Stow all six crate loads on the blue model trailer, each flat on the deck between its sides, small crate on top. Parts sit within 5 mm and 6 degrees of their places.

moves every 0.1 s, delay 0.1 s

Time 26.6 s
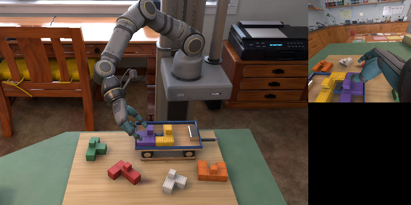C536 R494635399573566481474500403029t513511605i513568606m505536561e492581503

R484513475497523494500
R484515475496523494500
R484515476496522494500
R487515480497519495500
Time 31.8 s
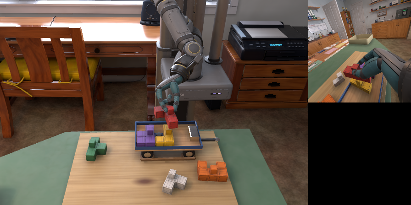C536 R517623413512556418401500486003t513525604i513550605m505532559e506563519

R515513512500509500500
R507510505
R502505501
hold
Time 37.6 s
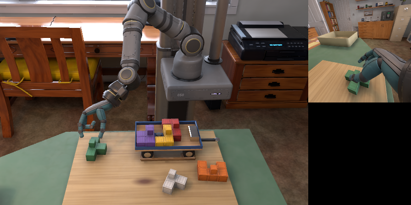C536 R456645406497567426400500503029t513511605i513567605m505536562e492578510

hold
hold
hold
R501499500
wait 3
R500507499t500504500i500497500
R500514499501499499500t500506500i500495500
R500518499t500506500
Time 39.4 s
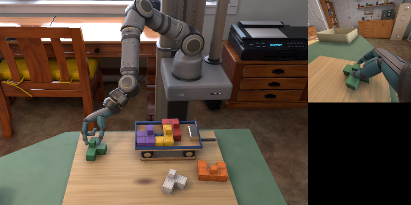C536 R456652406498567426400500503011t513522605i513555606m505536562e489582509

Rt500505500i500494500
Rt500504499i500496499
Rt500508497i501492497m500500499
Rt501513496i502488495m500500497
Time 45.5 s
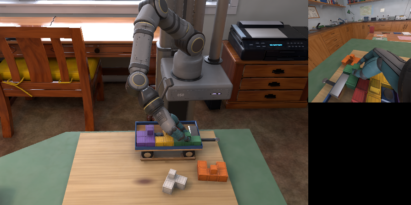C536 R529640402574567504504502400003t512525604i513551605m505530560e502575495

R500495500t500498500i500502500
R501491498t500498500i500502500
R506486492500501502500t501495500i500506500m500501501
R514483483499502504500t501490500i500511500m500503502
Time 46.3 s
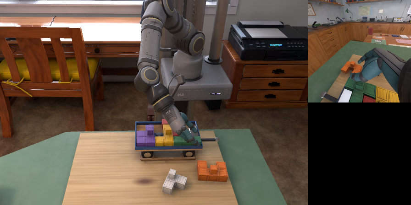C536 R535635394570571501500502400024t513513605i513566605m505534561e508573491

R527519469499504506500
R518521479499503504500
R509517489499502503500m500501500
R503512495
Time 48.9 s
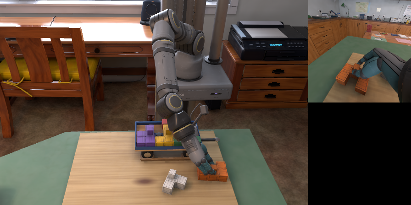C536 R546652381564576496494500400006t513525604i513551605m505537561e512583479

Rm499497499
Rm500497499
Rm500497499
hold
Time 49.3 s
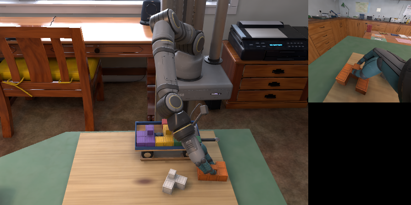C536 R546652381564576496494500400004t513526604i514551605m505533560e512583479

hold
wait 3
R500494500
R500486500
R500472500
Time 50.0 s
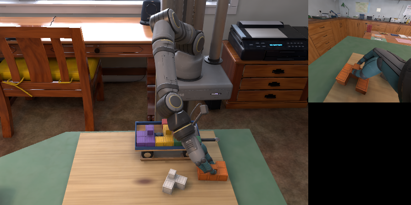C536 R546651381564576496494500400003t513526604i514551605m505531559e512583479

R500460500
R498449502500503500500
R496446505500508500500
R490456511500520500500
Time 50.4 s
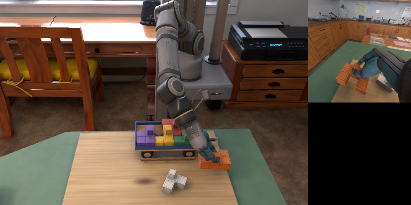C536 R546637381564577495492500400003t513526604i514551605m505531559e516576482

R484471517500531500500
R480484522500539500500
R480491523501540500500
R484494519500533500500
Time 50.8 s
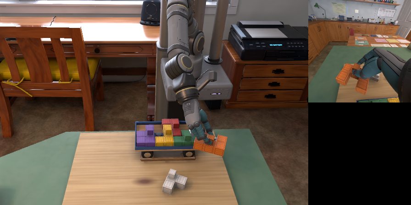C536 R540627386558577472457500410003t513526604i514551605m505531559e524563494

R488496514500525500500
R490498510500519500500
R492498508500516500500
R492498508500516500500
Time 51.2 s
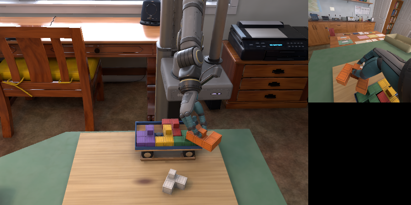C536 R536626390547576456431501427003t513526604i514551605m505531559e537557501

R492499509500516500500
R491498509500517500500e537501505
R491498508500518500500e539504504
R491498508500518500500
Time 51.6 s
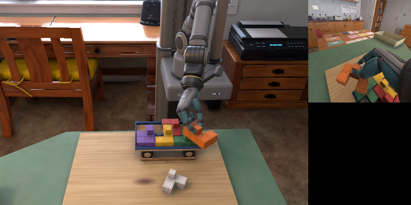C536 R533625394538576448418501442003t513526604i514551605m505531559e549556503

R491498509500519501500
R488497512500526501500
R484496516500534501500
R483495519500540500500
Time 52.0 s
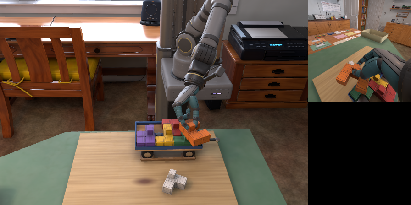C536 R529625397523577440406501466003t513526604i514551605m505531559e564559504

R483495519499542500500e559548492
R482497519499543500500
R481499519500543501500
R480501519501543500500
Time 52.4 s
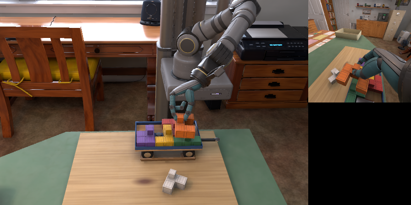C536 R522623404491576436401501515003t513526604i514551605m505531559e585574502

R480502518501543500500
R480503518501542500500
R480503518501542500500
R480503517500542500500
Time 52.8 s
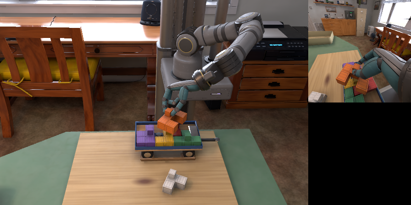C536 R514623411460576449422501562003t513526604i514551605m505531559e590588492

R479503517500542500500
R478504517500542499500
R479505516500541499500
R482505514500535499500
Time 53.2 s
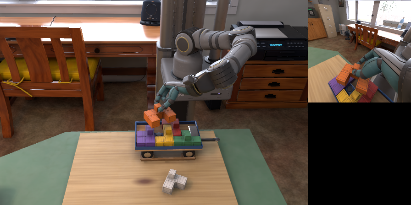C536 R506625418440576475462501593003t513526604i514551605m505531559e581595478

R486505511501527500500
R490505507501517500500
R494505504500510500500
R497503502
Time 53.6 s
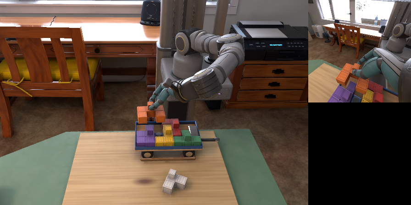C536 R502627422435576495493501600003t513526604i514551605m505531559e569599469

hold
hold
hold
hold
hold
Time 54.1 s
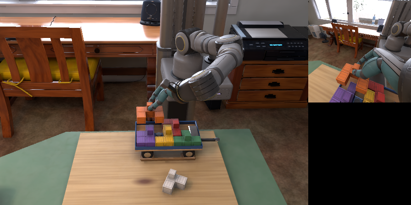C536 R501627422435576496495501600003t513526604i514551605m505531559e568600469

R499499501
hold
hold
R499500500
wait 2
R499505499500502499500
R499510499499504499500
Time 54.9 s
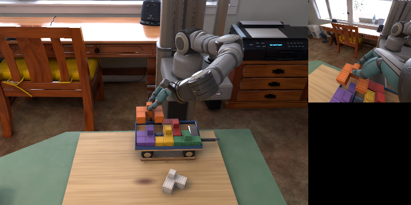C536 R501627423435576496495501600003t513526604i514551605m505531559e568599469

R499515500499504499500
R500516500
R500514500
R500512500
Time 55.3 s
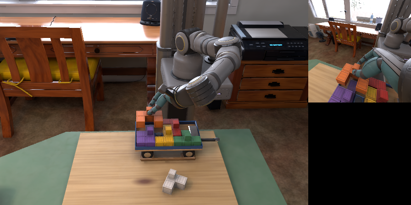C536 R501632422436577498499502600003t513526604i514551605m505531559e567601468

R499512500
R499513500
R499513500
R500512500
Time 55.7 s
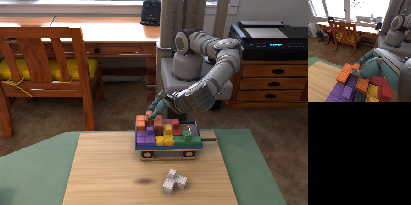C536 R501637422436577498499502600003t513526604i514551605m505531559e567603467

R500509500
R500506500
R500503500
R500502500
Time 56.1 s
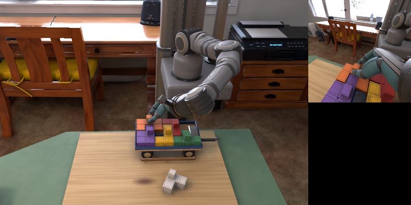C536 R501640422436577498499502600003t513526604i514551605m505531559e568604467

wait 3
Rt501506498i501494498m500499501
R499499500t500499500i500499500m500500499
Ri500501500m500500499
R499498500t500499500i500502500m500501500
R499495500t500499500i500502500
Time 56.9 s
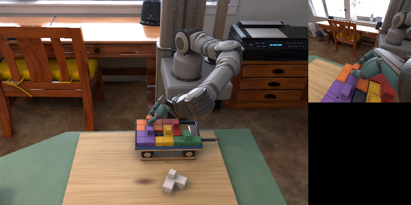C536 R501640422436577498499502600005t513524604i514552605m505531559e568605467

R500490499t500498500i500503500
R502482494500495500500t500492500i499509500m500501501
R505478487500489501500t500488500i499513500m500502500
R509482476500481502500m500504502
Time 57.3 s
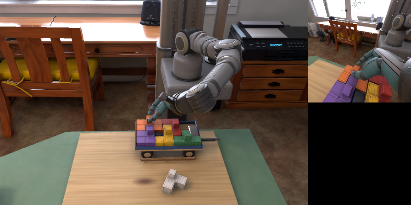C536 R501636421436577496496502600013t512519604i513558605m505532560e568603467

R512491467500474503500
R514498461500470504500i500503500m500503502
R515502459499468504500
R515504459499468504500
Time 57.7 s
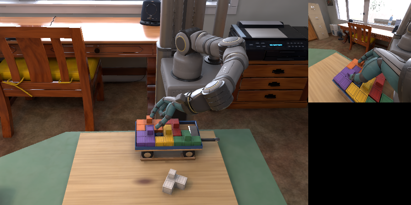C536 R506633409438574476466501594027t512511604i513567605m505536562e571602469

R514506459498468504500e517506508
R514508459498468503500
R514510459497468503500
R514512459497468503500
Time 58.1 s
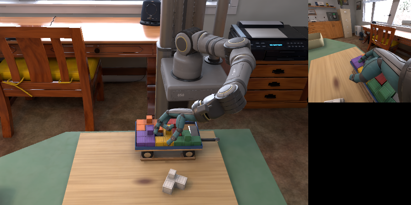C536 R511635394449571452433501574028t512511604i513568605m505536562e577604472

R513515460497469503500
R510517466497473502500
R507519474497479501500
R503516484498487500500
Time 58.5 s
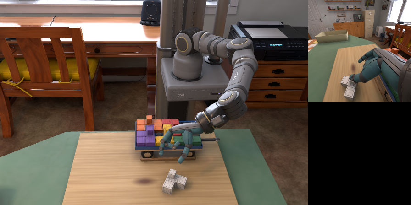C536 R516641380466568435411500546028t512511604i513568605m505536562e580605474

R502512492
hold
hold
hold
